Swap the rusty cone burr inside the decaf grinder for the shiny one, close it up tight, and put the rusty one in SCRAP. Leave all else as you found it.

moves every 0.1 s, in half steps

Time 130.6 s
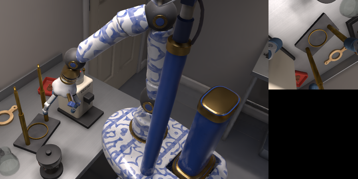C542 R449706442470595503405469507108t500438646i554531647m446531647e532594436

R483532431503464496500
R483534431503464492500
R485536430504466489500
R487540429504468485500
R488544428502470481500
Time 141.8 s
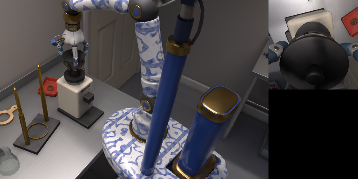C542 R458686497500600500485500599085t500449647i543529647m459524647e521598452

R494500492501610502500
R494500492501610502500
R492500493501608502500i484484497m520490496
R492500493500610504500
R491500495502608504500
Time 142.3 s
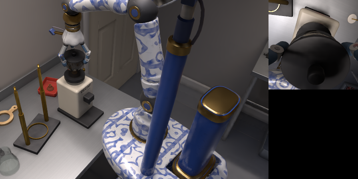C542 R458686496501600500568500573085t500450647i544529647m460526647e520598451

R491500495501604502500t499510499m521487496
R490500498501586502500
R492500497501566502500
R493500499501548502500i481485497m518486496
R491500500501538502500
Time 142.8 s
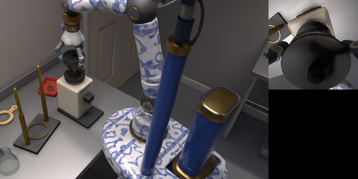C542 R458686496501600499599499510085t500449647i547527647m463527647e519598450

R492500502503530501500t499511499i479487497m517485496
R492500502503522501500
R494500501501516502500i478488497m516484496
R494500501501510502500
R494500501503506501500
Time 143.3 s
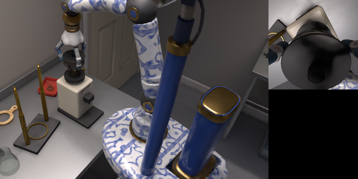C542 R458687495500600500600500491085t500450647i548527647m464528646e519598450

R495498503503506501500i477490497m515483496
R498500501500500500500
Ri476492497m514481496
hold
Ri474491496
hold
R498500501500502500500t500507499i483494498m511490498
Rt500502500i496499500m502497500
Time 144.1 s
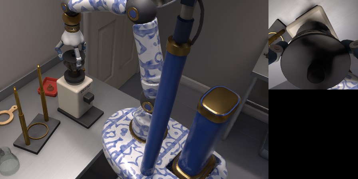C542 R458687496501600499600499493085t500449647i547527647m463527647e519598449

R496498500t500499500i501500500m499500500
Rt500499500i501501500m499501500
R498498501t500498500i501501500m498500500
Rt500497500i501501500m498500500
R500496500t500493500i506503500m491503500
R500486500t500489500i511506500m483506500
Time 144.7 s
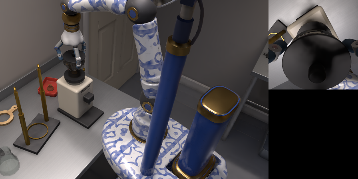C542 R457686496501600500600499491094t500445647i551529647m459529647e519598449

R500474500t500485500i514508500m480507500
R502462499i509506500
R504450498500498500500i503502500
R508438494500494500500i499499500
R516434488500486500500i498499500m499500500
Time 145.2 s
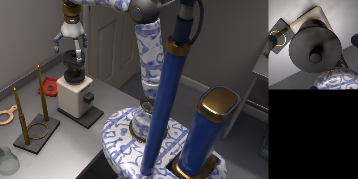C542 R458675495500600500600500493126t500430647i563536647m439536647e522597447

R527444478500476500500
R537458471500468500500
R543472469500466500500
R541480470499466498500
R539486471499468498500
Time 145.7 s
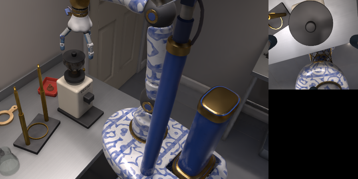C542 R467665488500600501598500520125t500430647i561536647m439536647e533594440

R536490472497468499500
R533492476498472501500
R525494482500480500500
hold
hold
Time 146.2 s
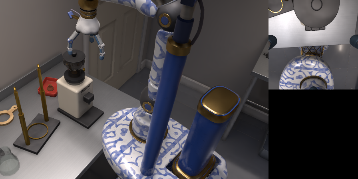C542 R475663483500600500592500540125t500430647i561536647m439536647e541594435

hold
hold
R502500499
hold
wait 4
R500500500500498500500
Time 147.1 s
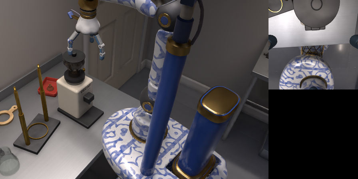C542 R475663483500600500592500540125t500430647i561536647m439536647e541594435

hold
hold
hold
hold
hold
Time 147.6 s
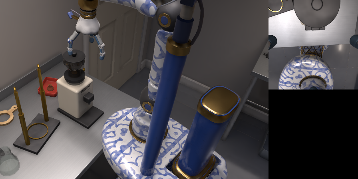C542 R475663483500600500591500541125t500430647i561536647m439536647e541594435

done
